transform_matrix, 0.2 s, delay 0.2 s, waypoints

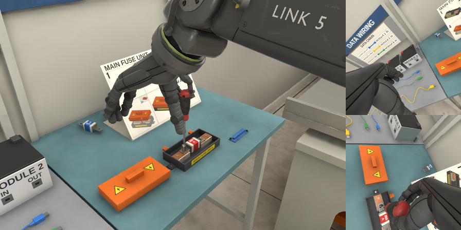R 538 -33 242, -36 -10 -93, 88 28 -37, 26, tips 13 20 104, 18 60 105, 3 59 105, -10 54 102, -23 55 92. L 399 377 425, 0 0 -100, -100 0 0, 81, tips 13 10 103, 18 -89 104, 3 -90 105, -11 -90 102, -24 -88 86. Base. Camera 201 678 648, 40 -76 -51, -89 -46 -1
right matrix: -0.296 0.885 -0.360 0.538 0.955 0.278 -0.101 -0.033 0.010 -0.374 -0.927 0.242; gripper: 0.026; thumb: 0.013 0.020 0.104; index: 0.018 0.060 0.105; middle: 0.003 0.059 0.105; ring: -0.010 0.054 0.102; little: -0.023 0.055 0.092
left matrix: 0.000 -1.000 -0.002 0.399 -1.000 0.000 -0.002 0.377 0.002 0.002 -1.000 0.425; gripper: 0.081; thumb: 0.013 0.010 0.103; index: 0.018 -0.089 0.104; middle: 0.003 -0.090 0.105; ring: -0.011 -0.090 0.102; little: -0.024 -0.088 0.086
base: 0.000 0.000 0.000

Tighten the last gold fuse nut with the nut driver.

right matrix: 0.648 0.704 -0.289 0.538 0.761 -0.601 0.244 -0.033 -0.002 -0.378 -0.926 0.241; gripper: 0.012; thumb: 0.015 0.035 0.100; index: 0.018 0.049 0.103; middle: 0.004 0.052 0.103
left matrix: 0.000 -1.000 -0.001 0.399 -1.000 0.000 -0.001 0.377 0.001 0.001 -1.000 0.425
